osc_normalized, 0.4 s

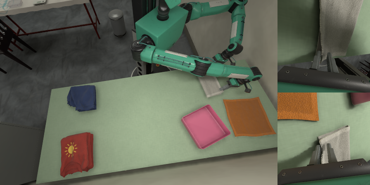R 656 66 36, -27 -39 -88, -50 -73 47, 19. L 471 182 39, -27 -40 -88, -50 -72 48, 19. Base. Camera 526 -647 947, -33 25 -91, 71 70 -6

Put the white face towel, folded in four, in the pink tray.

[0.023, 0.028, 0.152, 0.180, -0.126, 0.000, 0.60, 0.022, 0.028, 0.149, 0.178, -0.114, 0.003, 0.60, 0.000, 0.000, 0.000]
